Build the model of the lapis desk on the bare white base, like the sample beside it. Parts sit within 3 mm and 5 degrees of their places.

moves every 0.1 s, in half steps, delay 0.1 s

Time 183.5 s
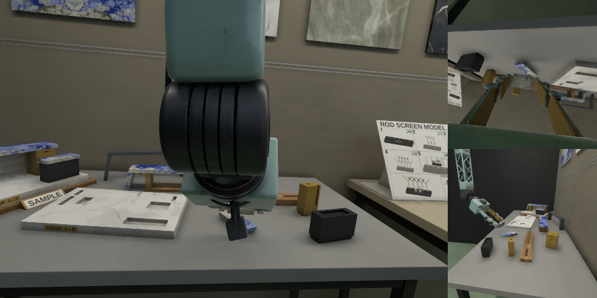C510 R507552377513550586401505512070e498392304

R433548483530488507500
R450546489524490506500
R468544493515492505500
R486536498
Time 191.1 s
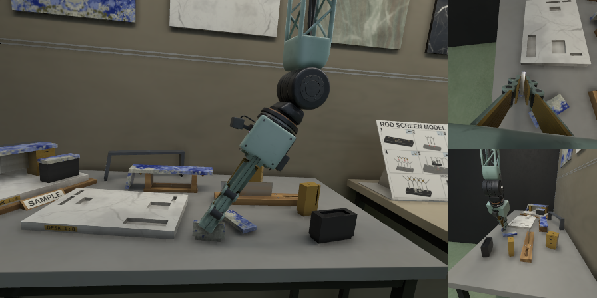C510 R496560381448585489505516599011e547371384

R465442509502510495500
R433446518503520488500
R407456522505530485500
R396466528506536485500
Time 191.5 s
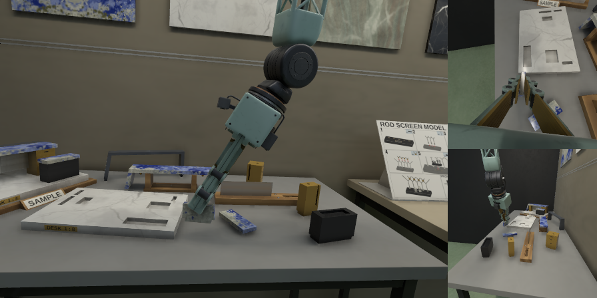C510 R488551384452587493514516598011e548362376

R394480527506538487500
R398486527505540489500
R403486527505540493500
R405488526506542496500
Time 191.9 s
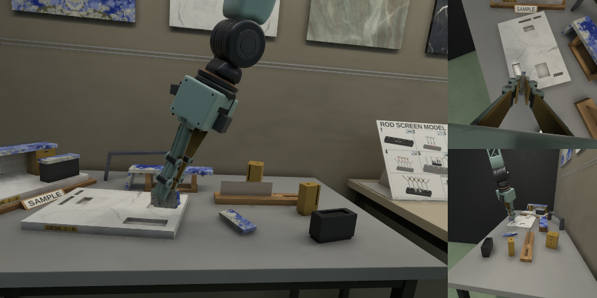C510 R468547389461592506541511591011e539360361

R407490527506542496500
R407492527505542498500
R406490529505540498500
R408488529506540501500
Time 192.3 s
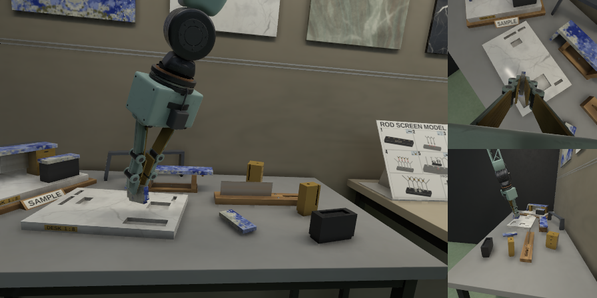C510 R451547393468593519565507575011e530364352

R414492527507540503500
R413492529508540506500
R418498527508540506500
R419502525509540509500
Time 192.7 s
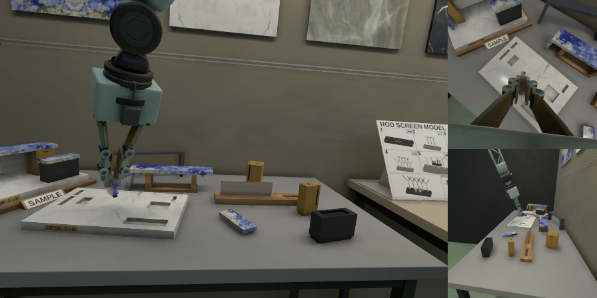C510 R432546399476592531586505552011e519374345

R424504523509540510500
R424506523510540511500
R428510520510540511500
R430512519510538513500
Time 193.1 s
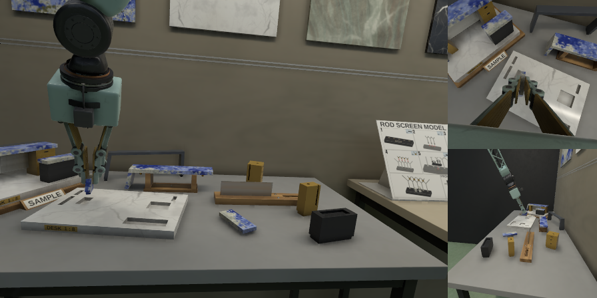C510 R419547403481590540595507529011e512383342

R435514517510534513500
R444516517510530513500
R456522511508524512500
R465526509507518510500
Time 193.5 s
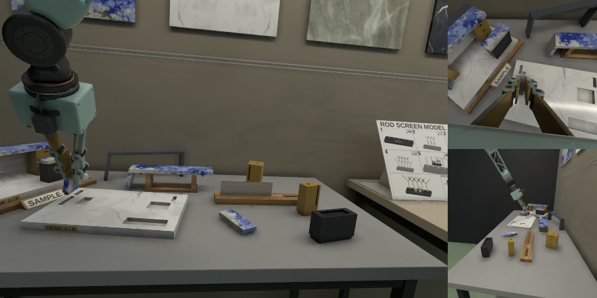C510 R407550406486587548599513506011e504396338

R482528507504510506500
R493526501
R500516500
hold
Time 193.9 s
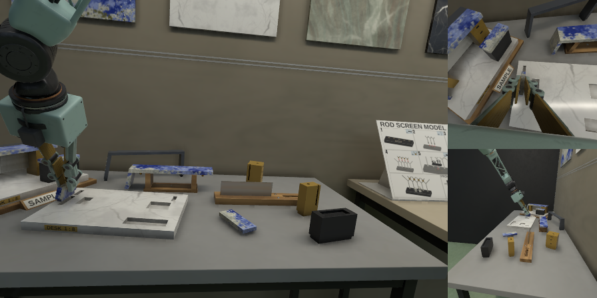C510 R404555407486585551599516500011e500404337

hold
hold
R500502500
R500504500498502499500
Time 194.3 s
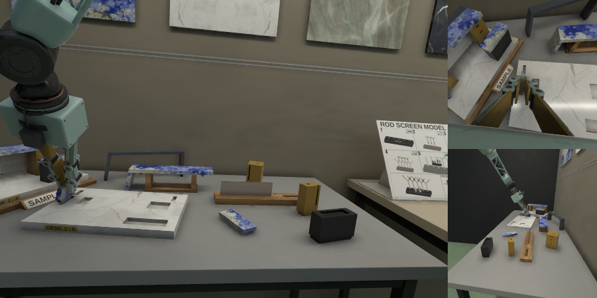C510 R404555407486585551599516500011e500405337

R500506500
R500506500
R500508500
R500510500
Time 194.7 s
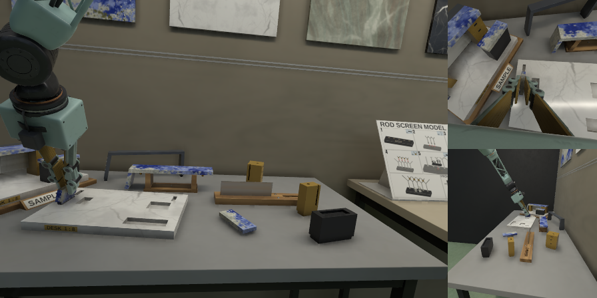C510 R404556407487586550599516499011e499406338

R500510500
R500512500
R500508500
hold
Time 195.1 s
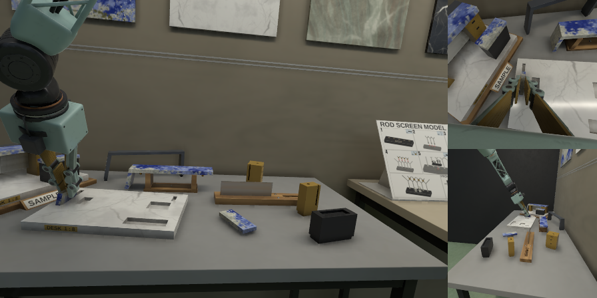C510 R404559407487585550599516499011e499408338

R500502500500500500500
hold
hold
R500502500500500500517
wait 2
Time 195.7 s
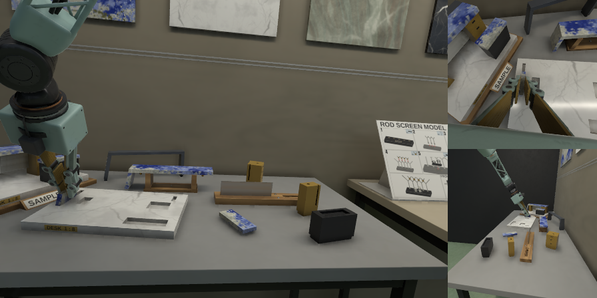C510 R404559407487585551599516499015e499408338

hold
R501490498
R505474493
R516452488498498499500
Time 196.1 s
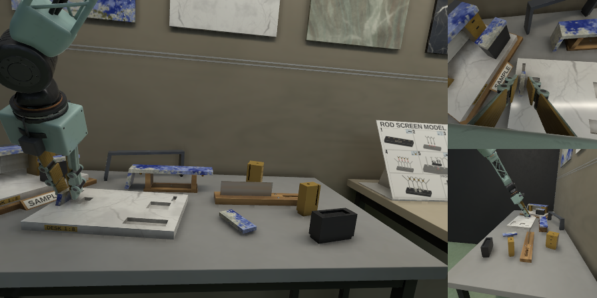C510 R404559407487585551599516499028e499407338

R535436485495496496500
R561438490490492493540
R587454497486488492540
R605470505483484490540
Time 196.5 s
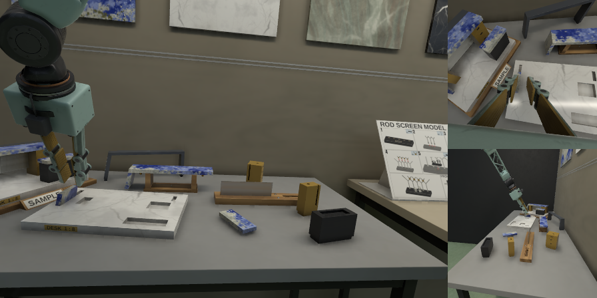C510 R413546404486587547599514503030e507389338

R613478506480484491536
R614480509482484492500
R616482510484484493500
R616484510484486493500
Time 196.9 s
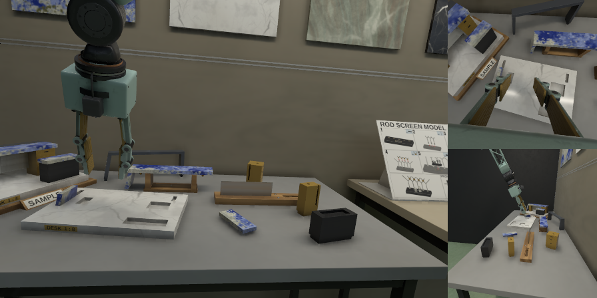C510 R435541405484592536598512514071e521372346

R615484512485488495500
R613486511486488496500
R613488511488488497500
R615490512490490498500
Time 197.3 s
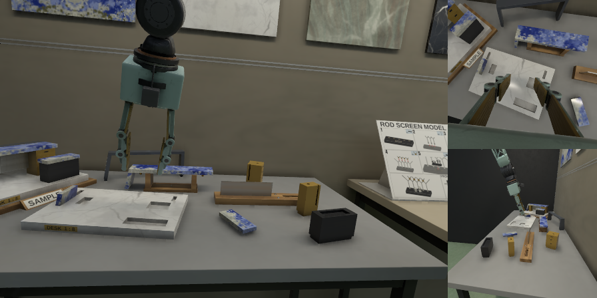C510 R455538407481594528597513522071e531362351

R617490512491490500500
R615490512493492501500
R615490512496492500500
R615492512498492499500
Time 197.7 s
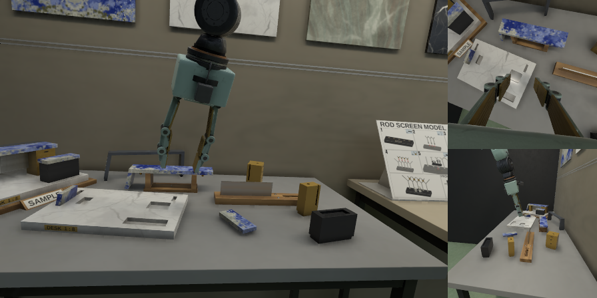C510 R481535409477595521594517530071e549350360

R613494511500492500500
R613494511500494500500
R611494510503496499500
R610496509505496498500
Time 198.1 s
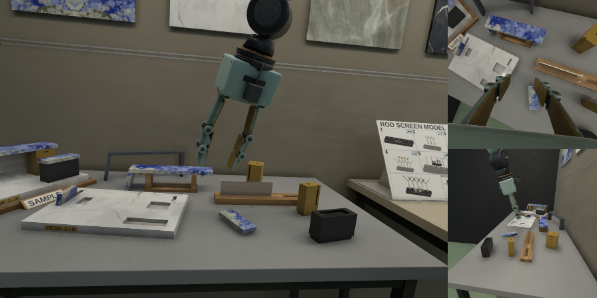C510 R504533411473594520592518535071e562343365

R611496510508496497500
R613494513509496495500
R613494517509496495500
R613496517510498493500
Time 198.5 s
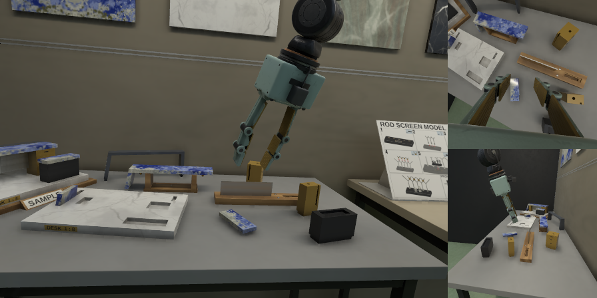C510 R524532413472593524591517539071e570340369

R614500515511498490500
R614502515512498488500
R609504516515498487500
R600510516513498486500
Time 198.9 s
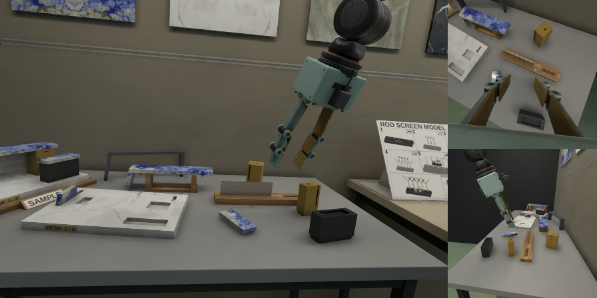C510 R549532416475592531590510543071e582337375

R581518514510500487500
R558524513506500487500
R526528510
R507524505
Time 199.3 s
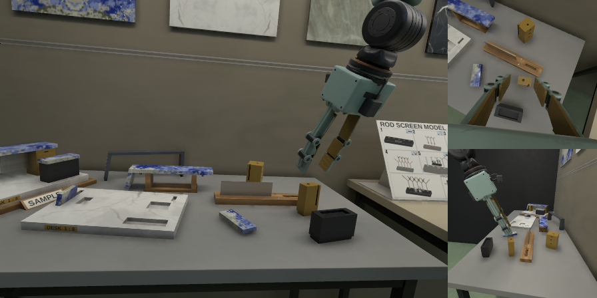C510 R564534418480591536590502544071e585340380

R497514503
R497504501501502498500
hold
hold
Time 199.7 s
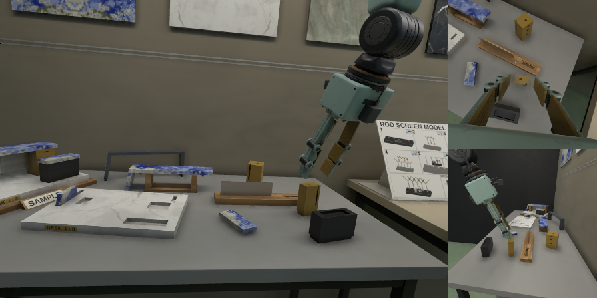C510 R565537418482591536590500544071e583342383

hold
R499514502
R497530507
R493548510
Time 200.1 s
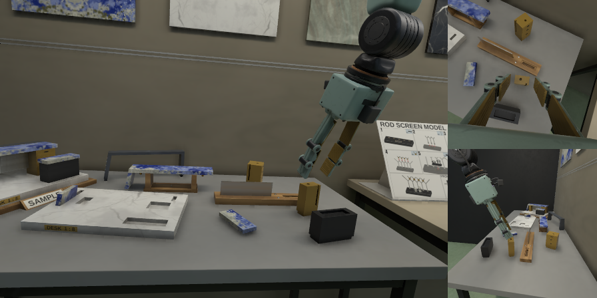C510 R564538419482591536590500544071e582343383

R493556510
R495556511
R496548509
R498532505
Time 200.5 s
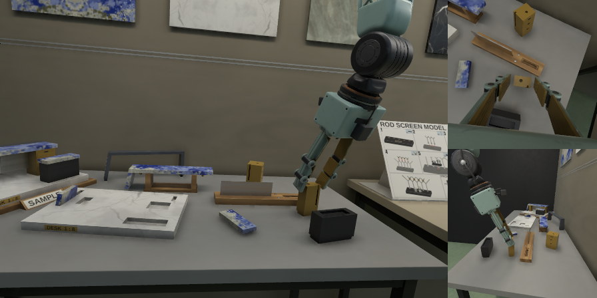C510 R563550421483592536590500544071e576356393

R498522504
hold
hold
hold
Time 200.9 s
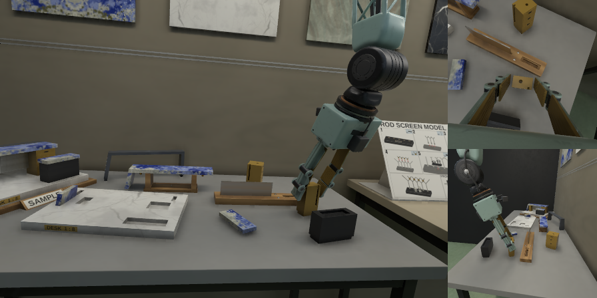C510 R563554422483591536590500544071e574359396

R500500500500500500466
hold
hold
hold
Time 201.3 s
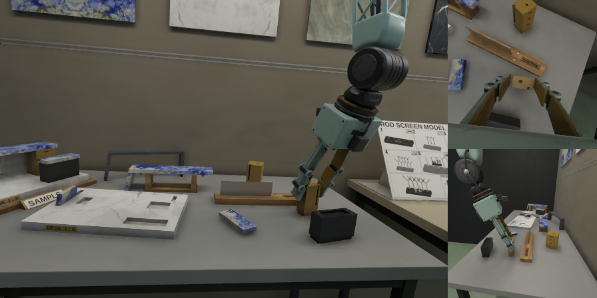C510 R563554422482591536590500544069e575359396

hold
hold
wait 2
R498480499
R494460499
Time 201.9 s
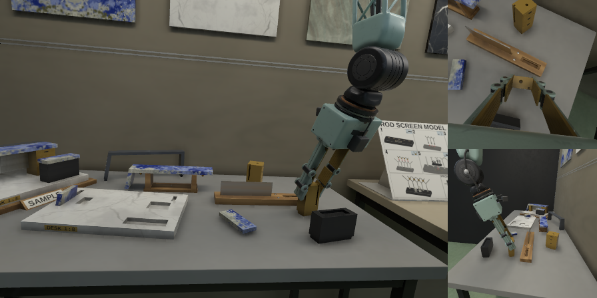C510 R563554422483591536590500544050e575358395

R467444496503492499500
R434444495505482498500
R406456491504476495500
R393466490504474495500
